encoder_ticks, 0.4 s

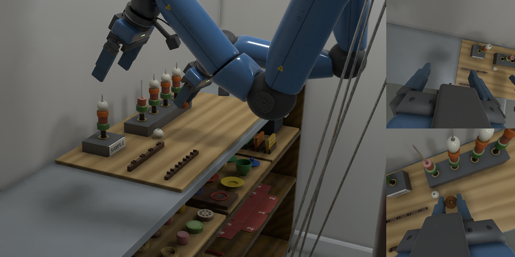R joints 0 -11 111 -13 -67 23, 482 -263 118, 53 -21 -82, -36 -93 0, 30. L joints -12 13 122 0 -105 0, 549 118 308, 49 -10 -87, -21 -98 0, 94. Torso joints 803. Base. Camera 108 1289 651, 20 -91 -36, -97 -22 2
2051,1917,3313,1902,1284,2305,30,1913,2196,3439,2047,850,2045,94,803,0,0,2048

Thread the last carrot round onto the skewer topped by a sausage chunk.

2073,2053,3328,1981,1154,2157,22,1913,2196,3439,2047,850,2045,94,803,0,0,2048
